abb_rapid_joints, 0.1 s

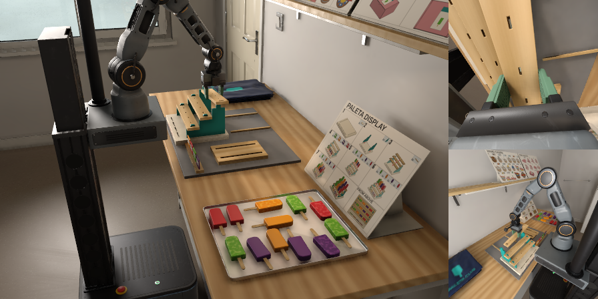R joints -16 20 124 5 35 102, 416 110 184, 1 5 -100, 100 -1 1, 51. Torso joints 579. Base. Camera 12 -1536 775, 23 86 -45, 96 -27 -1
MoveAbsJ [-15.7,20.4,123.9,5.0,34.6,102.3], vmax, fine, tool0;
g_MoveTo 51.4;
Set_torso [579.0];
Set_base [0.0,0.0,0.0];

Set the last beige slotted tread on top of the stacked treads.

MoveAbsJ [-14.4,19.2,124.3,14.4,34.5,93.3], vmax, fine, tool0;
g_MoveTo 41.6;
